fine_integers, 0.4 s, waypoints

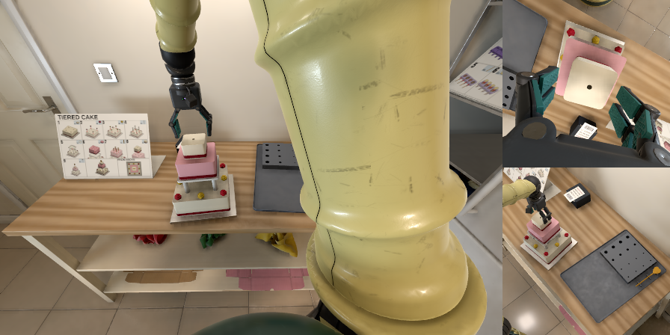R 693 -249 314, 1 0 -100, 47 88 1, 89. Base. Head -37 38. Camera 118 -52 616, 62 -48 -62, -61 -80 0
69270,-24923,31446,7642,30385,68,8941,0,0,0,-6512,6681

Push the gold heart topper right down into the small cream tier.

68905,-30448,32781,3755,31112,101,5520,2,1,4,-6491,6681
